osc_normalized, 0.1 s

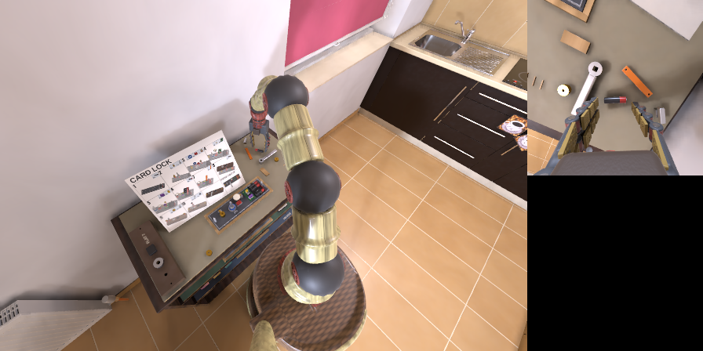R 695 -188 58, 0 -1 -100, 75 66 0, 67. Base. Camera 41 155 905, 47 -26 -84, -49 -87 0

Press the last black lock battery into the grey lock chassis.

[0.000, 0.000, 0.000, 0.000, 0.000, 0.000, -0.01, 0.000, 0.000, 0.000]
